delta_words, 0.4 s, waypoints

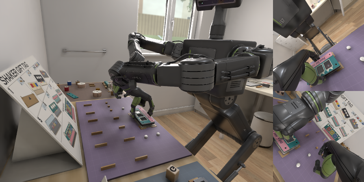R -60 290 764, -1 100 0, -73 -1 -69, 9, tips 17 30 106, 18 64 107, 6 44 74, -10 40 66, -22 39 59. L 38 314 635, -1 100 0, -92 -1 -39, 55, tips 15 -11 124, 24 -81 125, 6 -81 125, -10 -42 56, -22 -42 51. Base. Camera 345, 1 31 95, 100 -5 0

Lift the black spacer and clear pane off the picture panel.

R right 0 open 1t500500500i500499500m500500500r500501499l500500500 L left 1 up 8 close 15t501481498i499510499m500508498r500500500l501500501 B500500500
